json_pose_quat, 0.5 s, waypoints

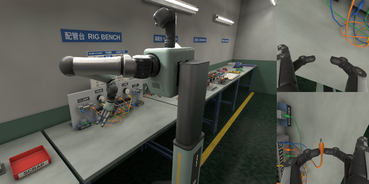R 412 -262 184, 2 -7 -100, -96 -27 0, 7, tips 0 -16 129, 23 95 135, 0 9 131, -23 101 131. L 376 259 140, 21 7 -98, 32 -95 0, 36, tips 0 28 130, 23 -96 135, 0 -26 131, -23 -102 129. Base. Camera -458 796 637, 67 -68 -29, -72 -70 -2
{"right": {"position": [0.412, -0.262, 0.184], "rotation": [0.019, 0.797, -0.603, 0.029], "gripper": 0.007, "thumb": [0.000, -0.016, 0.129], "index": [0.023, 0.095, 0.135], "middle": [0.000, 0.009, 0.131], "ring": [-0.023, 0.101, 0.131]}, "left": {"position": [0.376, 0.259, 0.140], "rotation": [0.018, -0.980, -0.164, -0.108], "gripper": 0.036, "thumb": [0.000, 0.028, 0.130], "index": [0.023, -0.096, 0.135], "middle": [0.000, -0.026, 0.131], "ring": [-0.023, -0.102, 0.129]}, "base": [0.000, 0.000, 0.000]}

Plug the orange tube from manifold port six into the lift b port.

{"right": {"position": [0.475, -0.312, 0.184], "rotation": [-0.037, 0.933, -0.314, 0.174], "gripper": 0.000, "thumb": [0.000, 0.001, 0.118], "index": [0.023, 0.098, 0.133], "middle": [0.000, -0.016, 0.111]}, "left": {"position": [0.376, 0.259, 0.139], "rotation": [0.018, -0.981, -0.163, -0.107], "thumb": [0.000, 0.029, 0.130], "index": [0.023, -0.101, 0.130]}}
